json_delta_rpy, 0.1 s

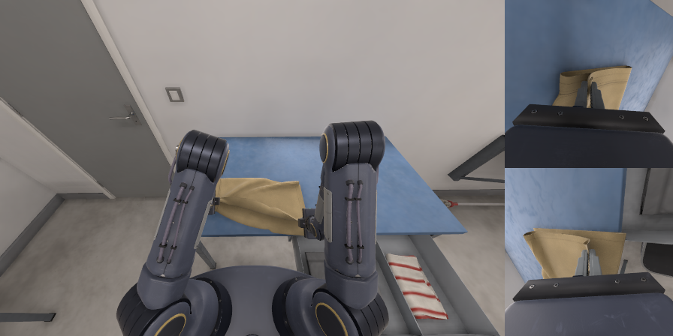R 370 -231 241, 48 0 -87, -87 0 -48, 3. L 485 185 230, 55 0 -84, 84 0 55, 6. Base. Camera 51 -1 959, 66 -1 -75, -1 -100 0

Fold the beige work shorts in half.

{"right": {"position": {"x": -2.9, "y": 0.0, "z": 1.1}, "rotation": {"roll": 0.1, "pitch": 1.5, "yaw": 0.0}, "grip": 0.00}, "left": {"grip": 0.06}}
